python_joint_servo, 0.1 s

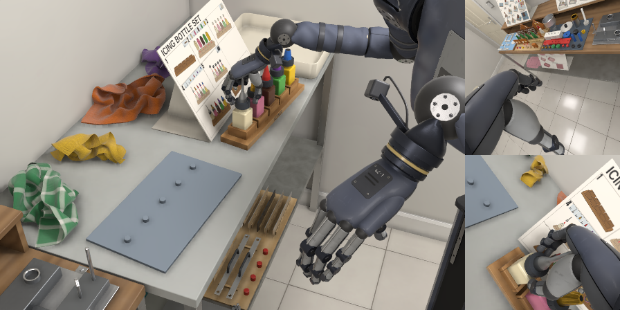R joints -43 27 52 109 48 -58 -1, 236 -603 130, -2 -1 -100, 86 -51 -1, 47, tips 15 15 124, 24 77 125, 6 78 125, -10 41 62, -22 39 56. L joints 79 53 -58 124 63 -97 61, 498 202 437, 0 0 -100, -100 0 0, 96, tips 15 12 123, 21 -106 124, 4 -106 125, -13 -107 122, -28 -104 102. Torso joints 888. Camera 856 610 997, -34 -71 -62, -90 44 0
right.servo_j([-0.744, 0.469, 0.910, 1.905, 0.832, -1.009, -0.020])
right.gripper.move(0.047)
right.move_thumb(0.015, 0.015, 0.124)
right.move_index(0.024, 0.077, 0.125)
right.move_middle(0.006, 0.078, 0.125)
right.move_ring(-0.010, 0.041, 0.062)
right.move_little(-0.022, 0.039, 0.056)
left.servo_j([1.380, 0.925, -1.011, 2.161, 1.098, -1.698, 1.067])
left.gripper.move(0.096)
left.move_thumb(0.015, 0.012, 0.123)
left.move_index(0.021, -0.106, 0.124)
left.move_middle(0.004, -0.106, 0.125)
left.move_ring(-0.013, -0.107, 0.122)
left.move_little(-0.028, -0.104, 0.102)
torso.move(0.888)

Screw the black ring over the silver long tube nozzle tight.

right.servo_j([-0.837, 0.612, 0.921, 1.739, 1.319, -0.974, -0.614])
right.move_thumb(0.015, 0.016, 0.125)
right.move_ring(-0.010, 0.041, 0.064)
right.move_little(-0.021, 0.039, 0.057)
left.servo_j([1.381, 0.923, -1.011, 2.158, 1.097, -1.699, 1.065])
